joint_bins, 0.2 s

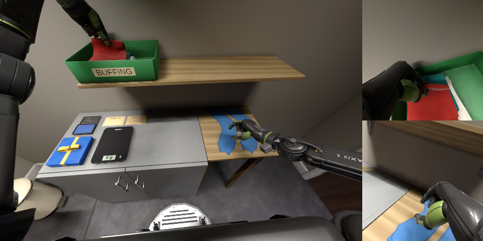R joints 68 91 -101 125 -32 -12 130, 426 -281 910, 35 43 -83, 90 10 43, 17, tips 15 25 124, 15 69 125, 6 43 74, -10 40 66, -21 39 60. L joints 108 20 -60 32 69 -90 27, 670 235 1231, -7 -31 -95, -97 -18 13, 0, tips 14 -38 125, 17 -53 126, 6 -45 63, -10 -43 56, -22 -42 51. Torso joints 414. Base. Camera 101 -8 1381, 66 -5 -75, -8 -100 0

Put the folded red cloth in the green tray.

128 128 128 128 128 128 128 45 128 128 128 128 128 128 128 128 128 128 128 128 128 128 128 127 127 127 127 126 131 125 0 128 128 128 128 128 128 128 128 128 128 128 128 128 128 128 128 128 128 128
